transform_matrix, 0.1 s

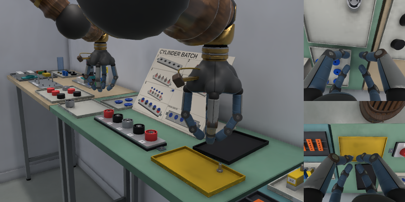R 519 -385 113, 0 0 -100, 71 70 0, 23, tips 0 -21 179, 21 0 178, 0 21 178, -21 0 179. L 632 410 73, -1 0 -100, -77 63 1, 47, tips 0 33 179, 33 0 179, 0 -34 179, -34 0 179. Base. Camera 11 -828 371, 58 77 -26, 80 -60 1
right matrix: -0.700 0.714 0.002 0.519 0.714 0.700 0.000 -0.385 -0.001 0.001 -1.000 0.113; gripper: 0.023; thumb: 0.000 -0.021 0.179; index: 0.021 0.000 0.178; middle: 0.000 0.021 0.178; ring: -0.021 0.000 0.179
left matrix: -0.635 -0.772 -0.008 0.632 -0.773 0.635 0.002 0.410 0.004 0.007 -1.000 0.073; gripper: 0.047; thumb: 0.000 0.033 0.179; index: 0.033 0.000 0.179; middle: 0.000 -0.034 0.179; ring: -0.034 0.000 0.179
base: 0.000 0.000 0.000

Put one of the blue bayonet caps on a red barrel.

right matrix: -0.700 0.714 0.002 0.519 0.714 0.700 0.000 -0.385 -0.001 0.001 -1.000 0.114
left matrix: -0.668 -0.744 -0.002 0.672 -0.744 0.668 -0.002 0.379 0.003 0.000 -1.000 0.068; thumb: 0.000 0.033 0.178; middle: 0.000 -0.033 0.179
